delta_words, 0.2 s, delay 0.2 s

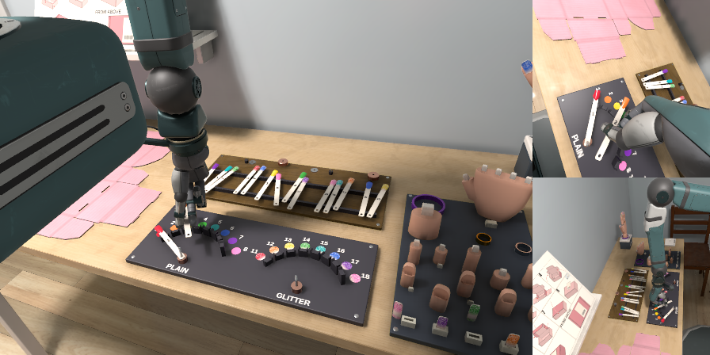R -162 414 489, 5 83 -56, -6 56 82, 0, tips 43 46 119, 21 46 120, 5 40 64. Base. Camera 1273, -5 56 83, 100 9 0

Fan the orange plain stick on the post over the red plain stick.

R left 21 down 15 near 8 tipnear 1 ccw 5t498500501i500500500m500500500 B500500500
